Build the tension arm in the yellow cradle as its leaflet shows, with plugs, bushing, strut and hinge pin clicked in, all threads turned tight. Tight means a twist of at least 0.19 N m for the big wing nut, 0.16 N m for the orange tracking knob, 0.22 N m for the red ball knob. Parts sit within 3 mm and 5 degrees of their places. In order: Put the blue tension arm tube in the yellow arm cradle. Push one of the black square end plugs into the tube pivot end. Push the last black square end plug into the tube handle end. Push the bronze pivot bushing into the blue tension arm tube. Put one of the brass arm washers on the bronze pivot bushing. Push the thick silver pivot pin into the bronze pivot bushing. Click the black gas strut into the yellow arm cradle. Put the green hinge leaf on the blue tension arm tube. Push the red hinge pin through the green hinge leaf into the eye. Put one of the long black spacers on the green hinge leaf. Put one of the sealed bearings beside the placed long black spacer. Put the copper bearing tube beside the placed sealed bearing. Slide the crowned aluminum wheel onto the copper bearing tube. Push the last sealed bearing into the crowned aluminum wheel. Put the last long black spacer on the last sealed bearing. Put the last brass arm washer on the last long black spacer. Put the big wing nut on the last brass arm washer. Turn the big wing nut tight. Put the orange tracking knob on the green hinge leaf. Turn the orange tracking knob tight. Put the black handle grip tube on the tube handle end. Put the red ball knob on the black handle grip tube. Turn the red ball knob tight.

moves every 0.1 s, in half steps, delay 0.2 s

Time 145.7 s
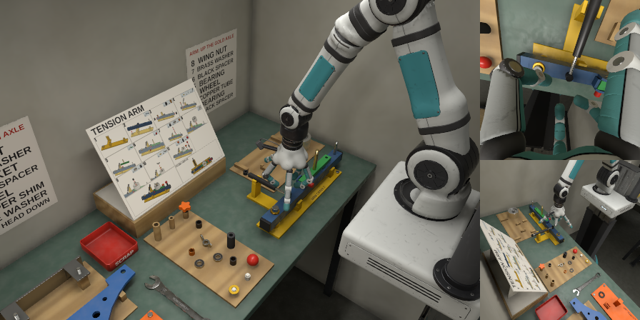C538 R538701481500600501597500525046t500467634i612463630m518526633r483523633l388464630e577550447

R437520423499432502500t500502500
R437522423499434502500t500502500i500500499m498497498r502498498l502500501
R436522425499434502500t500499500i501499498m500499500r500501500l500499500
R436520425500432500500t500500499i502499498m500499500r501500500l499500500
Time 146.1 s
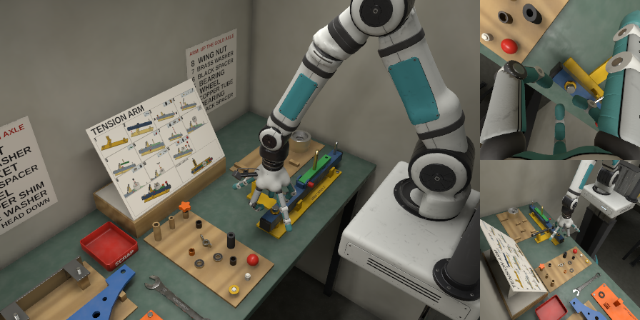C538 R524706464500600501571499571044t500469633i611464631m517524633r483523633l387464629e566553441

R438520426498432499500t500504498i501500499m498497499r502497499l503501502
R441524429497438501500t500508496i498501501m496494496r504494496l506502505
R448528437499444502500t500507496i495502504r504494496l506502505
R463534454499458502500t500497502i506498494m502504502r497503502l496499497
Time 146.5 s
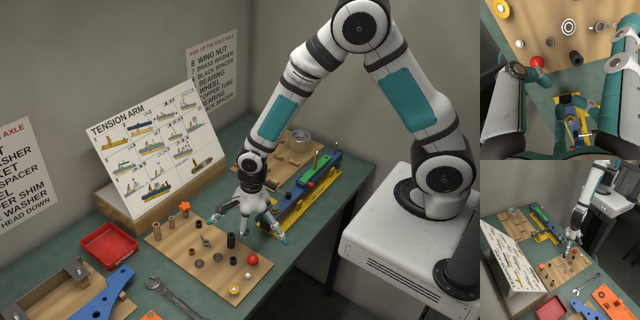C538 R509711447500600501526499597041t500470632i610464632m516522632r484523632l389464630e556558434

R477538473499476502500t500495503i510497491
R488532486499486502500r496505503
R495520491497492501500m502502501
R500510496i503499497
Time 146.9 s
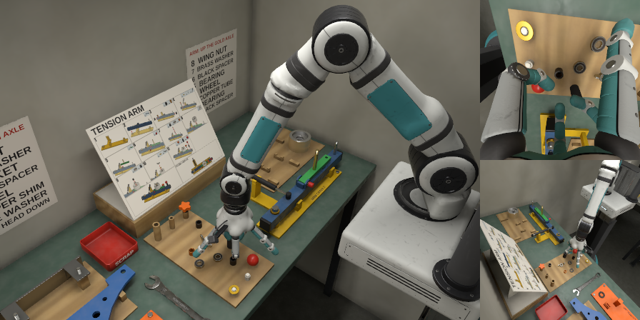C538 R500719437500600501494499600038t500472632i608465634m515522631r484521632l388464630e547566429

hold
hold
hold
hold
